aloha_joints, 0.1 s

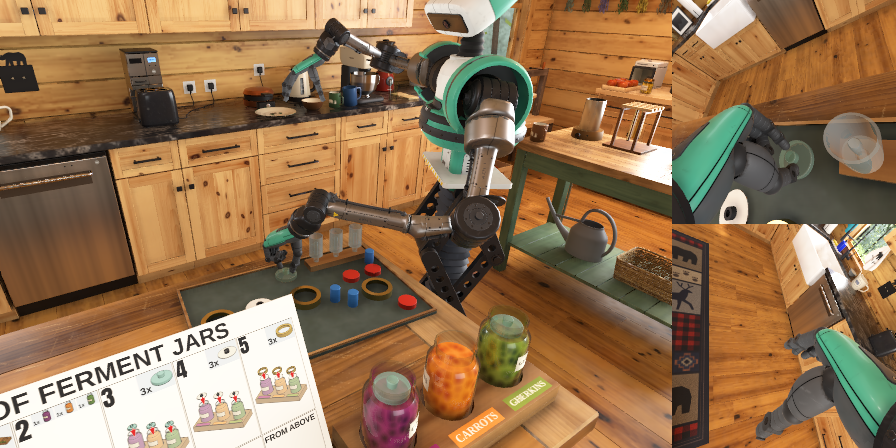R joints 93 64 -72 121 -110 89 -121, 433 -215 1273, 0 0 -100, 100 -7 0, 96, tips 15 -12 123, 21 106 124, 4 106 125, -13 107 122, -28 104 102. L joints 9 42 -10 95 56 -62 -21, 466 297 960, -1 -1 -100, -87 50 0, 11, tips 15 -28 124, 15 -64 126, 6 -43 74, -10 -40 66, -21 -39 59. Torso joints 420. Base. Camera 371 1212 1547, -3 -89 -46, -100 3 1
[0.165, 0.731, -0.181, 1.666, 0.983, -1.087, -0.365, 0.11, 0.015, -0.028, 0.124, 0.015, -0.064, 0.126, 0.006, -0.043, 0.074, -0.010, -0.040, 0.066, -0.021, -0.039, 0.059, 1.625, 1.118, -1.263, 2.117, -1.919, 1.553, -2.116, 1.00, 0.015, -0.012, 0.123, 0.021, 0.106, 0.124, 0.004, 0.106, 0.125, -0.013, 0.107, 0.122, -0.028, 0.104, 0.102, 0.420, 0.000, 0.000, 0.000]

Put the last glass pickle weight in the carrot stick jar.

[0.160, 0.723, -0.186, 1.650, 0.980, -1.070, -0.377, 0.05, 0.015, -0.031, 0.124, 0.016, -0.058, 0.126, 0.006, -0.043, 0.073, -0.010, -0.040, 0.066, -0.021, -0.039, 0.059, 1.625, 1.118, -1.263, 2.117, -1.919, 1.554, -2.116, 1.00, 0.015, -0.012, 0.123, 0.021, 0.106, 0.124, 0.004, 0.106, 0.125, -0.013, 0.107, 0.122, -0.028, 0.104, 0.102, 0.420, 0.000, 0.000, 0.000]
